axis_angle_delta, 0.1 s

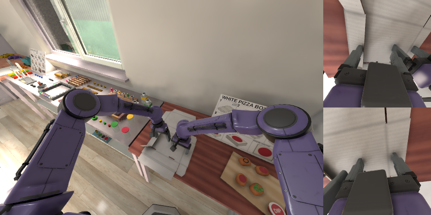R 471 -66 15, 1 0 -100, -38 -93 0, 86. L 516 49 45, -9 -23 -97, -36 -90 25, 84. Base. Camera 126 9 667, 74 9 -67, 12 -99 0

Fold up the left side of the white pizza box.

right position: 0.0 0.0 -1.4; rotation: 0.50 0.87 0.05 0.4; gripper: 8.5
left position: 0.3 0.1 -0.7; rotation: -0.83 0.48 -0.28 0.7; gripper: 8.5
